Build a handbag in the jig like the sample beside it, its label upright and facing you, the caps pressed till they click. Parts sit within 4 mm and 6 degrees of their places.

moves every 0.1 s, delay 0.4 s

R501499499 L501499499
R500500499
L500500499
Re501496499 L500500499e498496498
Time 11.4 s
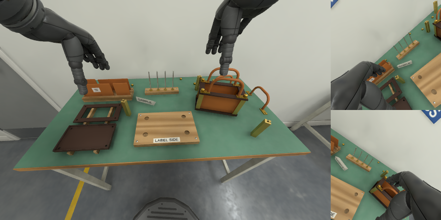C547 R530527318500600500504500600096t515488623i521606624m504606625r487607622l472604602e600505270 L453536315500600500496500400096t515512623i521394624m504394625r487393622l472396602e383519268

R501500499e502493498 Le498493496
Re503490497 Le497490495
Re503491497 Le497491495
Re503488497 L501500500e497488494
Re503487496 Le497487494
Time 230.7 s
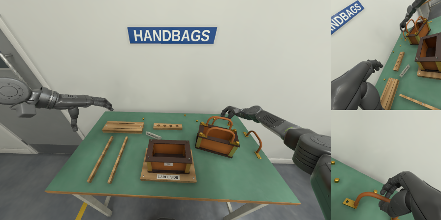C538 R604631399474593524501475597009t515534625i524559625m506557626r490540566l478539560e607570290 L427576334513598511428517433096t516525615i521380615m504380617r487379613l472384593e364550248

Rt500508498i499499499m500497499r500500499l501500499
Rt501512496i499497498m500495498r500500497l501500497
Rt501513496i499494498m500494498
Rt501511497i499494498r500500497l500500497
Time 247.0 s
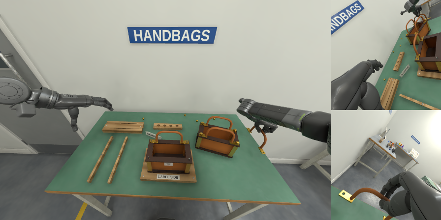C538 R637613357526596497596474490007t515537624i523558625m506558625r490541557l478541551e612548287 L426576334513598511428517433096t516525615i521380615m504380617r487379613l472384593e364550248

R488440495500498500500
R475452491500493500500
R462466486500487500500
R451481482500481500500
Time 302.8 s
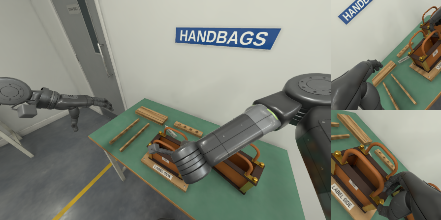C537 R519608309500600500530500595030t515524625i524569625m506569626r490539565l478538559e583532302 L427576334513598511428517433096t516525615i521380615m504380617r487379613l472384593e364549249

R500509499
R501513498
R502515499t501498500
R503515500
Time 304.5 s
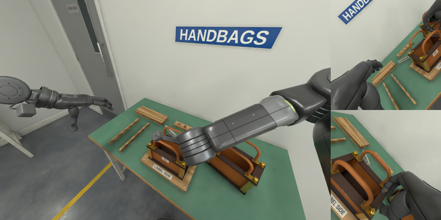C538 R521601314500600500530500595022t515529623i523566624m506565624r490540563l479539557e587529299 L427576334513598511428517433096t516525615i521380615m504380617r487379613l472384593e364550248

R547513536501491500500e541518469
R546513535501491500500
R547513535501491500500
R547513534500491500500
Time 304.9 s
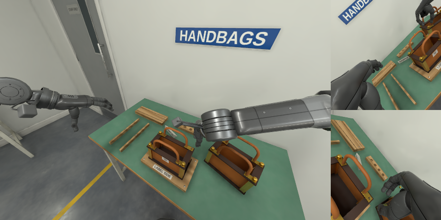C537 R538598327500600499518500598028t515526624i524568625m506568625r490540566l479539560e609531286 L427576334513598512428517433096t516525615i521380615m504380617r487379613l472384593e364550249

R548513535500491500500
R547513534500491500500e514510483
R547513535501491500500
R547513535501491500500
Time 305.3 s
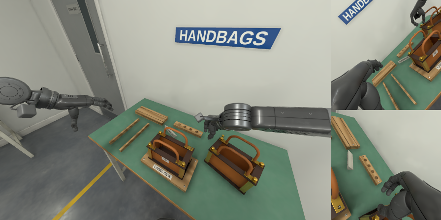C537 R555603340500600500507500600028t515526624i524568625m506568625r490540566l479539560e621538276 L427576334513598512428518433096t516525615i521380615m504380617r487379613l472384593e364550249

R546512535501491500500
R547513534500491500500
R546513534501491500500
R543519532501491500500
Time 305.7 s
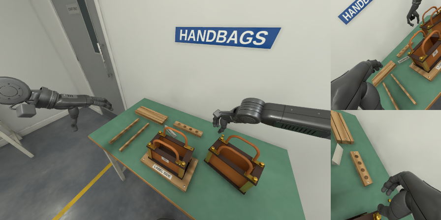C538 R573608354500600500495500600028t515526624i524568625m506568625r490540566l479539560e625542271 L427576334513598512428517433096t516525615i521380615m504380617r487379613l472384593e364550248

R538528529501492500500
R528539521500494499500e490520517
R517547511e491522515
R506546504e492518511
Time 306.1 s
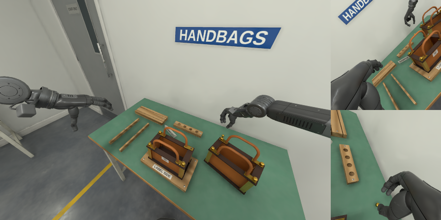C538 R588613365500600500485500599028t515526624i524568625m506568625r490540566l479539560e624545272 L427576334513598512428517433096t516525615i521380615m504380617r487379613l472384593e364550248

R502537500
R500523499
R500511498501500500500
hold
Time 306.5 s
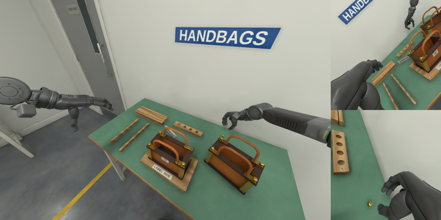C538 R597630372500600499478501598028t515526624i524568625m506568625r490540566l479539560e620555278 L427576334513598511428517433096t516525615i521380615m504380617r487379613l472384593e364550248

hold
hold
hold
R500506500
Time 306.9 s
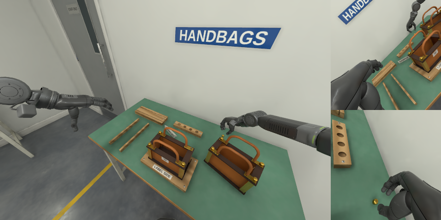C538 R597637372500600500478500598028t515526624i524568625m506568625r490540566l479539560e620558279 L427576334513598511428517433096t516525615i521380615m504380617r487379613l472384593e364550248

R500514500
R500521500
R500521500
R501519500
R501516499
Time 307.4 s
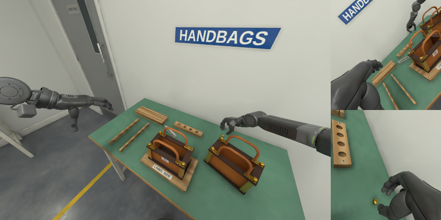C538 R598639373500600500478500598028t515526624i524568625m506568625r490540566l479539560e619559280 L427576334513598511428517433096t516525615i521380615m504380617r487379613l472384593e364550248

R501509499
R500504499
hold
Rt500503500i500497500m500497500
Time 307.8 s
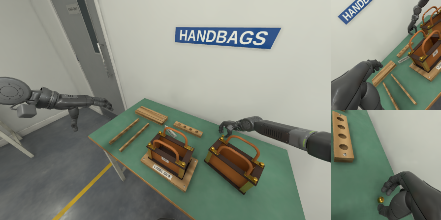C538 R598646373500600500478500598028t515526624i524568625m506568625r490540566l479539560e618562281 L427576334513598511428517433096t516525615i521380615m504380617r487379613l472384593e364550248

Rt500505500i500495500m500495500
Ri500495500m500495500
Rt500505500i500495500m500495500
R500500500t500505500i500495500m500495500
Rt500505500i500495500m500495500
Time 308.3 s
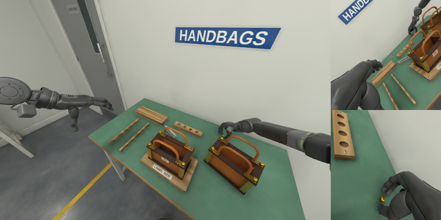C538 R598648373500600500478500598026t515526624i524567625m506567625r490540566l479539560e617564282 L427576334513598512428517433096t516525615i521380615m504380617r487379613l472384593e364550248

Rt500506500i500494500m500495500
Rt500506500i500494500m500495500
Rt500502500m500494500
Rt501507498i499498499m500498499
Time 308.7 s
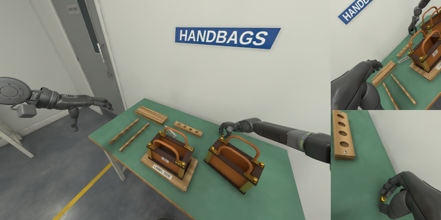C537 R598648373500600500478500598016t515530625i524561626m506561626r490540566l479539560e617564282 L427576334513598512428517433096t516525615i521380615m504380617r487379613l472384593e364550249

Rt501511496i499497498m500498497r500500497l501500498
Rt501511497
Rm500497498r500500497l501500497
Rt501508498r500500497l501500497
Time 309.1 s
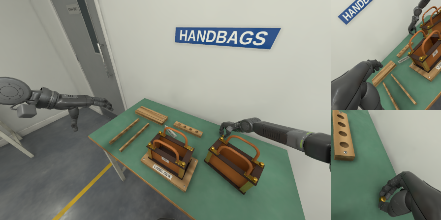C537 R598648373500600500478500598009t515531626i524556626m506556627r490540566l479539560e617564282 L427576334513598511428517433096t516525615i521380615m504380617r487379613l472384593e364550249

hold
Rr500500497l500500498
hold
Rr500501498l500501498
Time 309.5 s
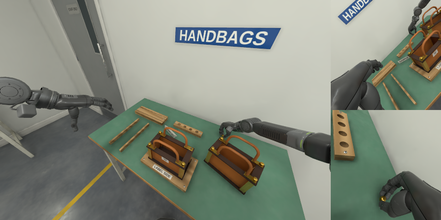C538 R598648373500600500478500598008t515534625i524557626m506557625r490540563l479539557e617564282 L427576334513598511428517433096t516525615i521380615m504380617r487379613l472384593e364550248

R501493499
R501481499e504487497
R500464500i499495499r499501499l500501499e507479493
R499450500e508474492
R495444496e510472487
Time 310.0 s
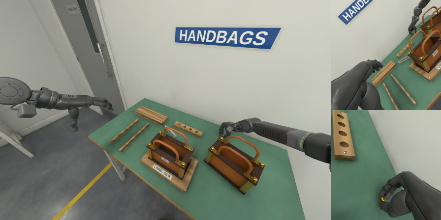C538 R598648373500600500478500598008t515534625i524557626m506557625r490540559l479539554e617564282 L427576334513598511428517433096t516525615i521380615m504380617r487379613l472384593e364550248

R487443490500501500500i499495498r500501499e510470486
R475451481499502500500
R463463474499504500500
R455474469500505500500
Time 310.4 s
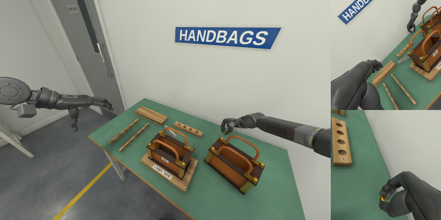C538 R597637373500600500478500598008t515534625i524557626m506557625r490541558l479541553e619558279 L427576334513598511428517433096t516525615i521380615m504380617r487379613l472384593e364550248

R451481467500506500500
R452483467500506501500
R451484466499505501500
R451484466499505501500e495489505
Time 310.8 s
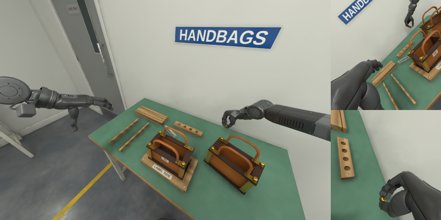C538 R587617366500600500482500598008t515534625i524556626m506557625r490542557l478541552e624546273 L427576334513598511428517433096t516525615i521380615m504380617r487379613l472384593e364549248

R451484467500505500500e491487510
R451484467500506500500e488486514
R451485466499506500500e484486518
R451483467499506501500e480485521
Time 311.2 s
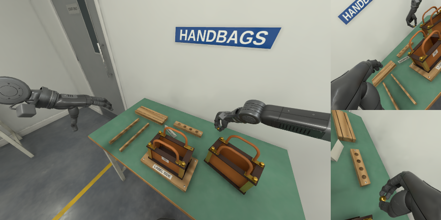C538 R571612354500600500488500599008t515534625i524556626m506557625r490542557l478541552e624543272 L427576334513598511428517433096t516525615i521380615m504380617r487379613l472384593e364549248

R451484466499505500500e474484525
R454490468500505500500t502508498e470485527
R456499469500505500500e465489530
R467511476
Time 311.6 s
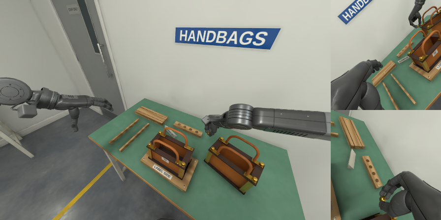C537 R553606342500600500495500600008t515534625i524556626m506557625r490542557l478541552e620539277 L427576334513598511428517433096t516525615i521380615m504380617r487379613l472384593e364550249

R483520487
R496520496
R502512500
hold
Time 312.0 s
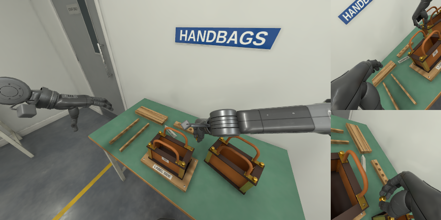C537 R533603328501600501503499600008t515534625i524556626m506557625r490542557l478541552e606533289 L427576334513598512428517433096t516525615i521380615m504380617r487379613l472384593e364550249

hold
hold
R500502499
R500504499
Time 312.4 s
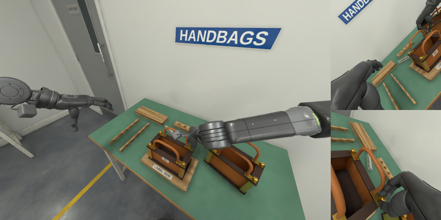C538 R530609326500600500503500600008t515534625i524556626m506557625r490542557l478541552e605536291 L427576334513598511428517433096t516525615i521380615m504380617r487379613l472384593e364549248

R501506499
R501505499
R501505499
R501505499
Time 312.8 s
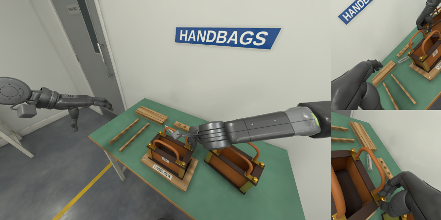C537 R530609326500600500503500600008t515534625i524556626m506557625r490542557l478541552e604537292 L427576334513598512428518433096t516525615i521380615m504380617r487379613l472384593e364550249

hold
hold
hold
Rt502506498m500498499
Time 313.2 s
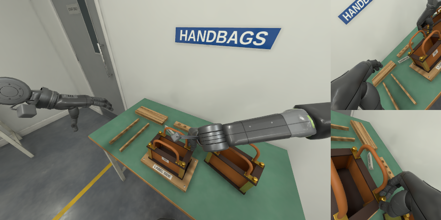C538 R530611326500600500503500600008t515534625i524556626m506557625r490542557l478541552e604538292 L427576334513598511428517433096t516525615i521380615m504380617r487379613l472384593e364550248

Rt501502500i500499500m500499500
Rt500499500i500501500m500501500
Rt500499500i500501500
Rt500499500i500502500m500502500
Rt500498500i500503500m500503500
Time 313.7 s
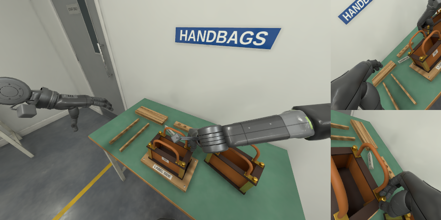C538 R530612326500600500503500600009t515533625i524556626m506557625r490542557l478541552e604539292 L427576334513598511428517433096t516525615i521380615m504380617r487379613l472384593e364550248

Rt500495500i500507500m500506500r500500501l500500501
Rt500492500i499511500m500510500r500500502
Rt500494499r500499506l501497503
Rt500497499l501497504
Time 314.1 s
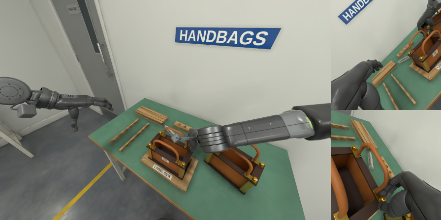C538 R530612326500600500503500600013t515531625i525558626m506559625r490542557l478541552e604539292 L427576334513598511428517433096t516525615i521380615m504380617r487379613l472384593e364550248

Ri500501500r500500504
Rr500500502
R501498500r500500502l500500501
R501491503
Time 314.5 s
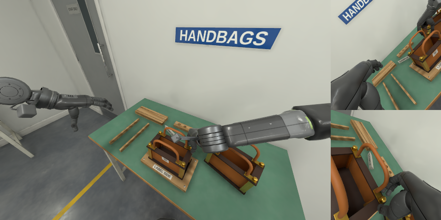C538 R530612326500600500503500600029t515525625i524568626m506568625r490541560l479540554e604539292 L427576334513598511428517433096t516525615i521380615m504380617r487379613l472384593e364550248

R502484507r500500502l500501501e500487496
R503486513e499490497
R503494516l500501501
R502502513l500500501
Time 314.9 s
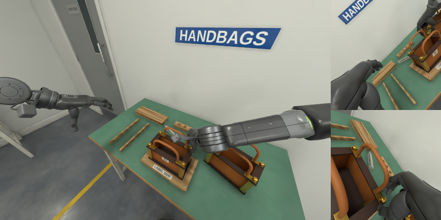C538 R530612326500600500503500600031t515524624i524570626m506569625r490541565l479538557e604539292 L427576334513598511428517433096t516525615i521380615m504380617r487379613l472384593e364550248

R502507507
R501509501
R501510499
R501512498t500500501
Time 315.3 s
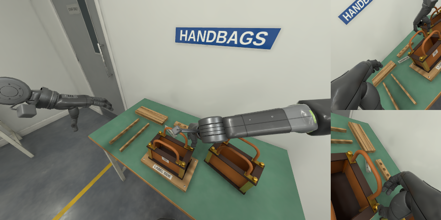C537 R530608332500600500503500600031t515524624i524570626m506569625r490541566l478539559e604536292 L427576334513598512428518433096t516525615i521380615m504380617r487379613l472384593e364550249

R502514499
R503514499
hold
Rt502497502
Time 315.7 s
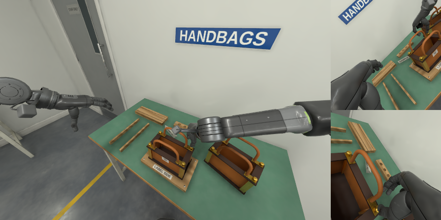C537 R530610333500600500503500600030t514525624i524570626m506569625r490541566l478538559e604537293 L427576334513598512428518433096t516525615i521380615m504380617r487379613l472384593e364550249

Rt502496502
hold
R504508500t502495502
R504495500
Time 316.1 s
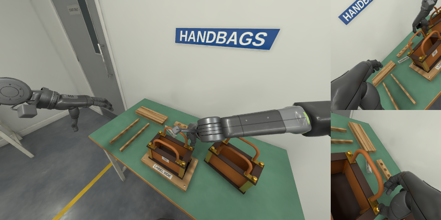C537 R530610333499600500503500600028t514527623i524570626m506569625r490541566l478538559e604538293 L427576334513598512428518433096t516525615i521380615m504380617r487379613l472384593e364550249

R510483499501498499500t502494501e510488489
R518471498503494500500t501497500
R529467495504488501500t499501499
R538469494504484502500t499503499
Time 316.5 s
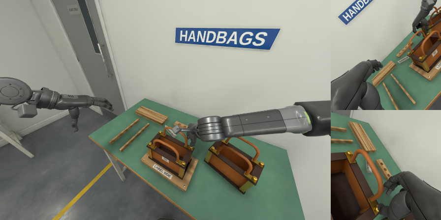C537 R530610333500600499503501600029t515525625i524570626m506569625r490541566l478538559e604538293 L427576334513598512428518433096t516525615i521380615m504380617r487379613l472384593e364550249

R544472493504481502500
R546474494504480502500
R547474494505480502500
R548474495505479502500
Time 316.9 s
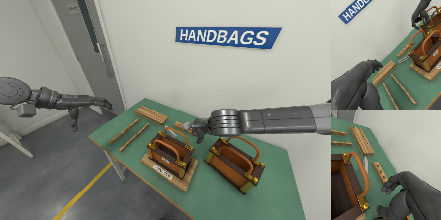C538 R538600331500600502493498600032t516522625i524570626m506569625r490541566l478538559e612534284 L427576334513598511428518433096t516525615i521380615m504380617r487379613l472384593e364549248

R548474495505479501500
R547474495504479501500
R545475496504480501500
R543477496504481501500
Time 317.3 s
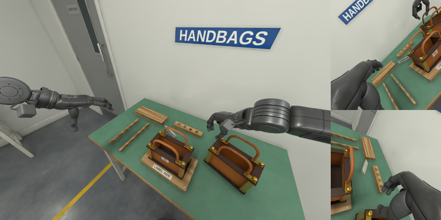C537 R557589329495600508465491593031t515524624i524570626m506569625r490541566l478538559e631541256 L427576334513598512428518433096t516525615i521380615m504380617r487379613l472384593e364550249

R536481496503484501500
R527486497502488501500
R515491499501492500500
R506496500
